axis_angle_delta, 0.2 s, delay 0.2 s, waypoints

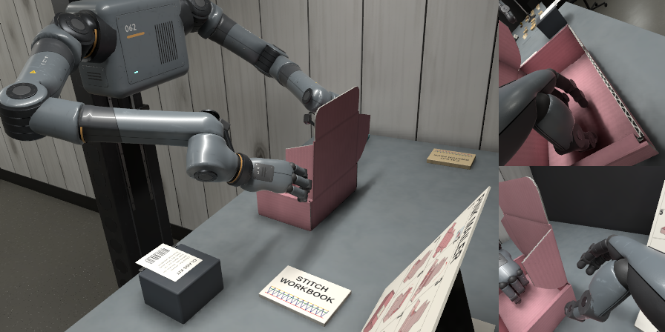R 602 -124 156, -20 68 -70, 95 32 4, 57, tips 16 10 123, 27 83 124, 6 84 125, -16 84 121. L 541 112 18, -1 1 -100, 0 100 1, 26, tips 16 -16 123, 26 -72 123, 6 -44 73, -13 -41 65. Base. Camera 1089 -874 627, -55 72 -43, 81 58 -8

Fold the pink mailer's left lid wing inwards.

right position: -4.2 -0.2 -0.6; rotation: -0.66 -0.31 0.69 24.7; gripper: 5.5; thumb: 0.0 0.1 0.0; index: 0.0 -0.1 0.0; middle: 0.0 0.0 0.0; ring: 0.0 -0.1 0.0
left position: -0.2 0.3 6.6; rotation: -0.74 0.67 0.01 0.7; gripper: 3.3; thumb: 0.1 0.3 0.0; index: 0.1 -0.7 0.1; middle: 0.0 0.0 0.2; ring: 0.0 0.0 0.0
base: 0.0 0.0 0.0
